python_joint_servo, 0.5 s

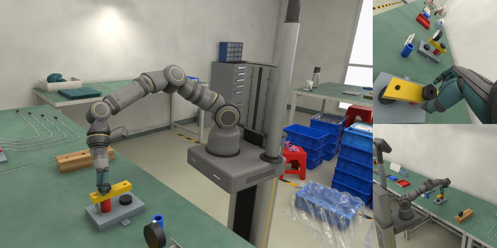R joints 29 53 47 72 -2 53 -71, 583 94 909, 1 0 -100, 32 95 0, 30, tips 13 10 104, 13 68 105, 6 36 63. Torso joints 511. Base. Camera 744 762 1324, -52 -79 -32, -84 54 3
arm.servo_j([0.507, 0.918, 0.826, 1.255, -0.027, 0.919, -1.235])
arm.gripper.move(0.030)
arm.move_thumb(0.013, 0.010, 0.104)
arm.move_index(0.013, 0.068, 0.105)
arm.move_middle(0.006, 0.036, 0.063)
torso.move(0.511)
base.move(0.000, 0.000, 0.000)

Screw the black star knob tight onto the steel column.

arm.servo_j([0.483, 0.985, 0.842, 1.148, -0.049, 1.046, -1.338])
arm.gripper.move(0.029)
arm.move_thumb(0.013, 0.011, 0.104)
arm.move_index(0.013, 0.067, 0.105)
arm.move_middle(0.006, 0.037, 0.062)
